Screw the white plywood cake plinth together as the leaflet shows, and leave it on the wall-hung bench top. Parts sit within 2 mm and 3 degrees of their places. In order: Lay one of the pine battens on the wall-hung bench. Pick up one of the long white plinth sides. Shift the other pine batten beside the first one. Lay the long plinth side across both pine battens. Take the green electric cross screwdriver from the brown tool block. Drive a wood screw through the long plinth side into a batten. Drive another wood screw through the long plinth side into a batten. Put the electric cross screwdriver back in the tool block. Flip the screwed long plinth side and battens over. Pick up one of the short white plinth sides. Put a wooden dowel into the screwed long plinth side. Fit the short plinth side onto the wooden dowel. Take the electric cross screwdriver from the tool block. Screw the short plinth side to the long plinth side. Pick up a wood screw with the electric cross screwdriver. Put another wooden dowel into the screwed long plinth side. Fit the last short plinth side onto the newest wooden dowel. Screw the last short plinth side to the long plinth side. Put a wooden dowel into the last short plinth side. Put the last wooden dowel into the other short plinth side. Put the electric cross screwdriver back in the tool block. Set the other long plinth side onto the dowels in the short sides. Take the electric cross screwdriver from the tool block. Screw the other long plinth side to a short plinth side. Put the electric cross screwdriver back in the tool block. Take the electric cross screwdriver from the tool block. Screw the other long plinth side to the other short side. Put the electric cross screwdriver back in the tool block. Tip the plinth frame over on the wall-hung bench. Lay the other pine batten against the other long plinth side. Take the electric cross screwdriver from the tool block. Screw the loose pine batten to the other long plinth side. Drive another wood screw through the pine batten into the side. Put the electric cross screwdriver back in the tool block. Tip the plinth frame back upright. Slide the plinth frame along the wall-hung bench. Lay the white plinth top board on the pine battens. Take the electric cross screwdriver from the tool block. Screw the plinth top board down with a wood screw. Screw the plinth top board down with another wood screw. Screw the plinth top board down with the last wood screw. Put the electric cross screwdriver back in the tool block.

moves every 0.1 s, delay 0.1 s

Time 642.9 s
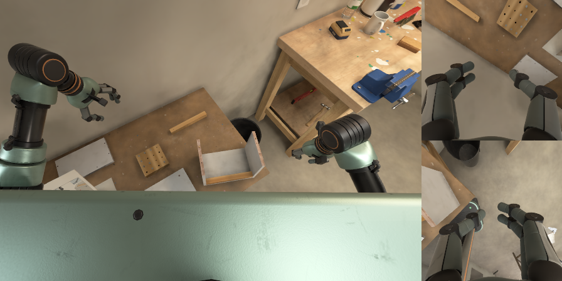C565 R583646303514598510598487486021t500480645i512518647m488518647e605612227 L411624339501597523452521415062t500540645i512461646m488462646e387605260

L476523491497488499500t500524500i500475500m500475500
L472528490497486498500t500527500i500473500m500473500
L468531489497484498500t500527496i500472495m500473495
L467533489497483499500t500523493i500475491m500476491
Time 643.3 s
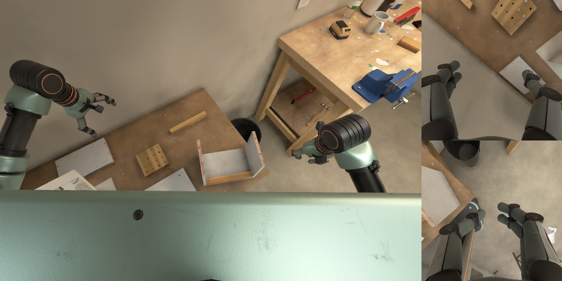C565 R584646303514598510598487486021t500480645i512518647m488518647e605612227 L398637335499598518472517406126t500573645i512428646m488428646e378597250

L467533489497483499500t500517491
L467533489497483498500
L468532489497483498500m500496497
L468532489497483499500t500501499
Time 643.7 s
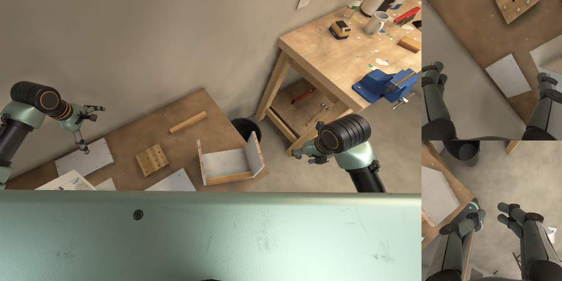C565 R584646303514598510598487486021t500480645i512518647m488518647e605612228 L384651331498599513497513401126t500589637i512412639m488413639e374593245

L467533489497483499500
L468533489497483498500
L468533489497483498500
L467533489497483499500
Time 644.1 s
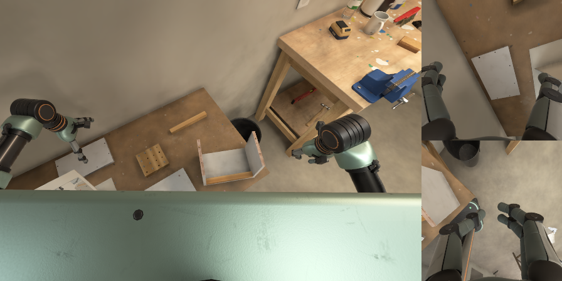C565 R584646303514598510598487486021t500480645i512518647m488518647e605612228 L372664327498600508519508402126t500589637i512412638m488412638e375594244

L467532489497484499500
L470529490497485499500
L473527490497486499500
L478523492498488500500
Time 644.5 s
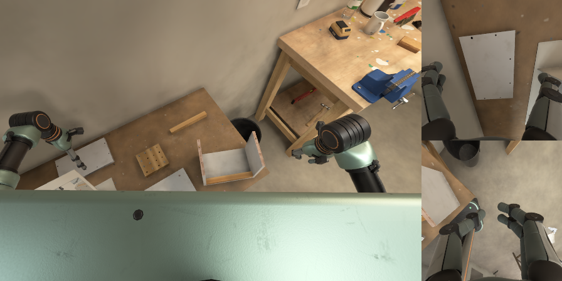C565 R584646303514598510598487486021t500480645i512518647m488518647e605612228 L358678323500600503541503409126t500589637i512412638m488412638e379598246

L482518494498491500500
L487512496499494500500
L493507497499496500500
L497503497
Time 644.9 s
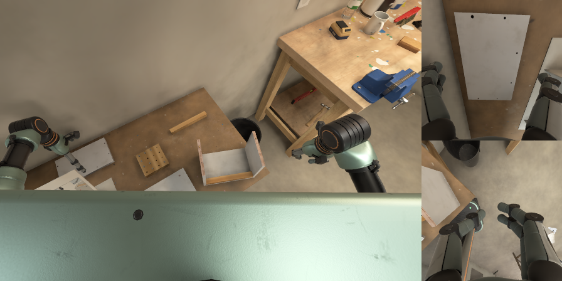C565 R584646303514598510598487486021t500480645i512518647m488518647e605612227 L351686320501600500553500415126t500589637i512412638m488412638e382601252

L499500498500499501500
hold
hold
hold
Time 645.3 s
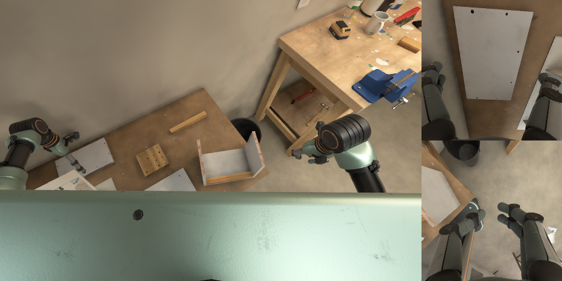C565 R584646303514598510598487486021t500480645i512518647m488518647e605612227 L351686320500600500553500415126t500589637i512412638m488412638e382602252

hold
hold
L501499500
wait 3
L501506500
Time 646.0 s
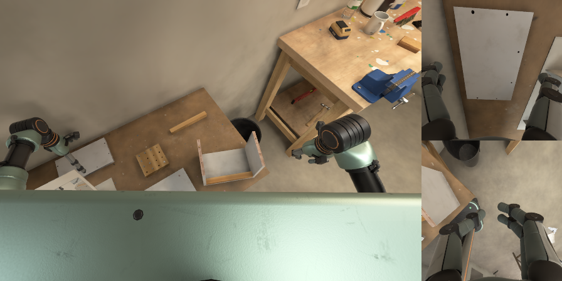C565 R584646303514598510598487486021t500480645i512518647m488518647e605613227 L351686320500600500553500415126t500589637i512412638m488412638e382602252

L501514500
L500523500
L499528501501501500500
L501528500
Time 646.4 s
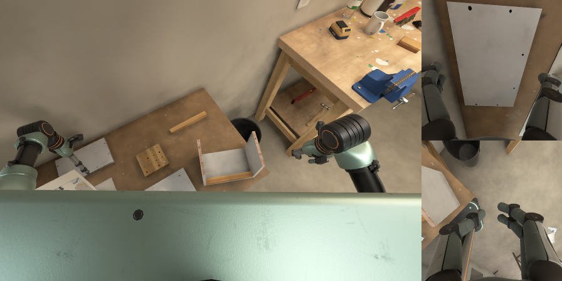C565 R584646303514598510598487486021t500480645i512518647m488518647e605613228 L351694321500600500553500415126t500589637i512412638m488412638e385604256

L501523499
L500516499
L500510499
L501504499500500500500
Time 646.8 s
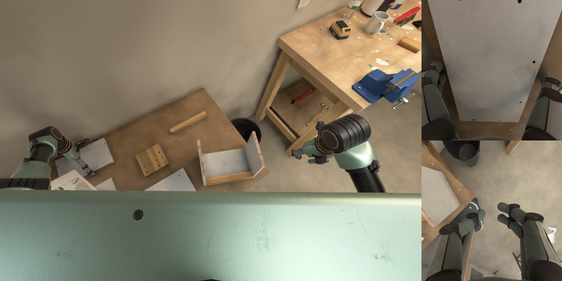C565 R584646303514598510598487486021t500480645i512518647m488518647e605612227 L351704321501600500553500415126t500589637i512412638m488412638e391606264

hold
hold
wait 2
Lt500492505i500511506m500508505
Lt500488508i500513508m500511508
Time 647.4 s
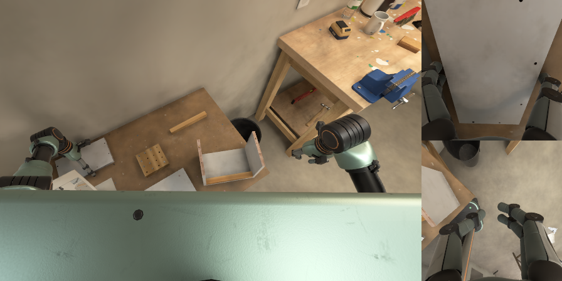C565 R584646303514598510598487486021t500480645i512518647m488518647e605612227 L351704321501600500553500415126t500589637i512412638m488412638e391606264

Lm500511507
Lt500501499i500506503m500505503
Lt500498501i500504502
Lt500480507i500517506m500516506
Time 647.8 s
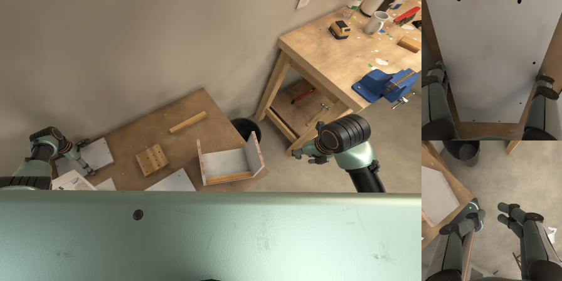C565 R583646303514598510598487486021t500480645i512518647m488518647e605613228 L350703322500600501553501415126t500585640i512418642m488418642e390606264

Lt500459511i500532509m500531509
Lt500444510i500544510m500544510
Li500544509
hold
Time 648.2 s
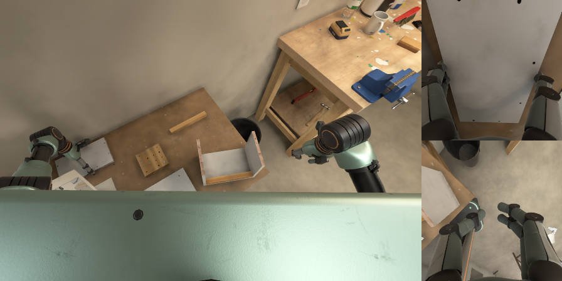C565 R583646303514598510598488486021t500480645i512518647m488518647e605613228 L350703322500600501553500415126t500581642i512420643m488420643e390606264

L500502498
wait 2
Lt500451508i500540509m500539509
Lt500454509i500538509m500537509
Lt500457509i500536509m500535509
Lt500459509i500534509m500533509
Lt500461509i500533509m500531509
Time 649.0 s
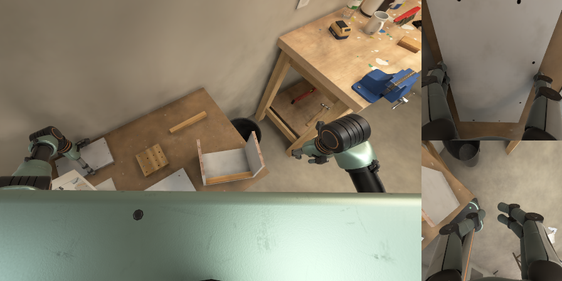C565 R583646303514598510598488486021t500480645i512518647m488518647e605613228 L350703321501600500553500415126t500582642i512419643m488420643e390606264

Lt500462509i500532509m500530509
L500498498t500463510i500531509
L500491498m500529509
L500482499
L500476499t500463509i500530508m500528508
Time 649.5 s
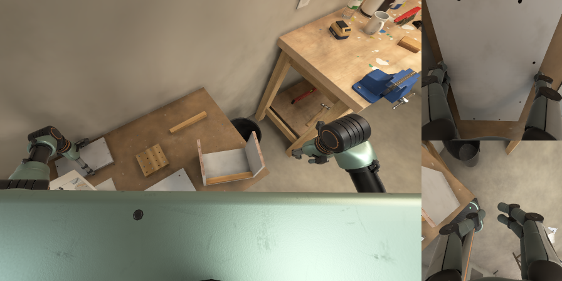C565 R584646303514598510598487486021t500480645i512518647m488518647e606612227 L351701321501600500553500415126t500582641i512420643m488420643e390606262

L501475499
L501480499
L501488500t500461509i500531508m500529508
Lt500460510i500532509m500530509
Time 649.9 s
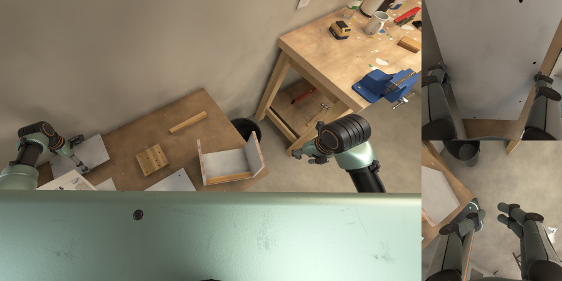C565 R584646303514598510598487486021t500480645i512518647m488518647e605612228 L351693321500600500553500415126t500582641i512420643m488420643e386604256

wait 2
Lt500461510i500531509m500529508
Lt500463510i500529509m500527508
hold
Lt500465509i500528508m500525507
